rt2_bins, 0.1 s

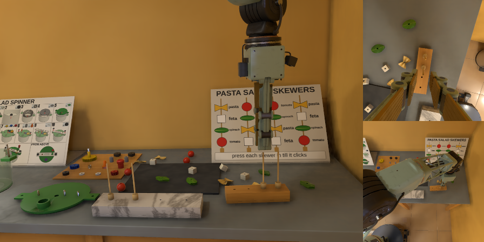R 920 126 174, 0 0 -100, -47 -88 0, 30. Base. Camera 405 -496 404, 40 89 -21, 90 -42 -6

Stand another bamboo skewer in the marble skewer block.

0 128 129 119 128 128 128 212 128 128 128
